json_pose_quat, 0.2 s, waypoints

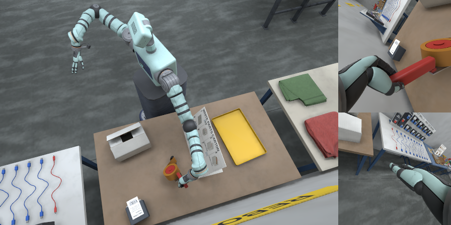R 430 -282 382, -16 -7 -98, 89 41 -18, 41, tips 58 73 73, 28 123 78, 5 132 82. L 294 762 216, 4 23 -97, -98 19 1, 16, tips 14 -25 104, 13 -54 104, 3 -53 105. Base. Camera 420 828 1480, -23 -37 -90, -83 56 -2
{"right": {"position": [0.430, -0.282, 0.382], "rotation": [0.050, -0.537, -0.839, 0.076], "gripper": 0.041, "thumb": [0.058, 0.073, 0.073], "index": [0.028, 0.123, 0.078], "middle": [0.005, 0.132, 0.082]}, "left": {"position": [0.294, 0.762, 0.216], "rotation": [0.088, -0.631, 0.767, 0.076], "gripper": 0.016, "thumb": [0.014, -0.025, 0.104], "index": [0.013, -0.054, 0.104], "middle": [0.003, -0.053, 0.105]}, "base": [0.000, 0.000, 0.000]}

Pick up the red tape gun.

{"right": {"position": [0.430, -0.282, 0.381], "gripper": 0.042, "index": [0.029, 0.123, 0.078]}, "left": {"position": [0.287, 0.725, 0.255], "rotation": [0.051, -0.634, 0.770, 0.044], "gripper": 0.001, "thumb": [0.017, -0.056, 0.089], "index": [0.016, -0.032, 0.095], "middle": [0.004, -0.042, 0.099]}}
